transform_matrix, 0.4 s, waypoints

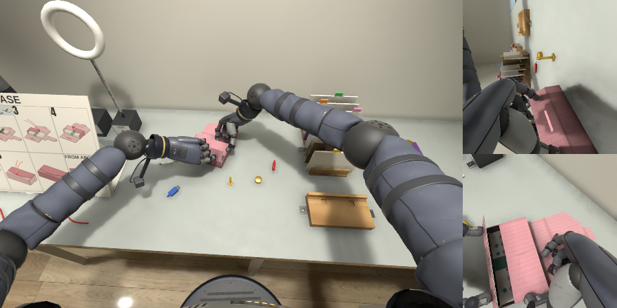R 590 16 824, -54 27 -80, 80 46 -39, 41, tips 15 8 118, 15 85 118, 6 44 74, -10 40 66, -21 39 60. L 537 82 862, 68 -31 -67, 40 91 -1, 55, tips 14 1 124, 15 -94 126, 6 -43 74, -10 -40 66, -22 -39 60. Base. Camera 122 -2 1410, 59 -2 -81, -3 -100 0
right matrix: -0.263 0.800 -0.540 0.590 0.847 0.459 0.268 0.016 0.462 -0.387 -0.798 0.824; gripper: 0.041; thumb: 0.015 0.008 0.118; index: 0.015 0.085 0.118; middle: 0.006 0.044 0.074; ring: -0.010 0.040 0.066; little: -0.021 0.039 0.060
left matrix: -0.612 0.404 0.680 0.537 0.261 0.915 -0.308 0.082 -0.747 -0.011 -0.665 0.862; gripper: 0.055; thumb: 0.014 0.001 0.124; index: 0.015 -0.094 0.126; middle: 0.006 -0.043 0.074; ring: -0.010 -0.040 0.066; little: -0.022 -0.039 0.060
base: 0.000 0.000 0.000

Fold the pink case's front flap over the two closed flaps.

right matrix: -0.263 0.798 -0.542 0.590 0.848 0.459 0.265 0.016 0.460 -0.390 -0.797 0.819; gripper: 0.043; thumb: 0.014 0.010 0.117; index: 0.015 0.090 0.119
left matrix: -0.612 0.404 0.680 0.543 0.261 0.915 -0.309 0.080 -0.747 -0.011 -0.665 0.848; gripper: 0.054; middle: 0.006 -0.044 0.075; ring: -0.010 -0.040 0.067; little: -0.021 -0.039 0.060
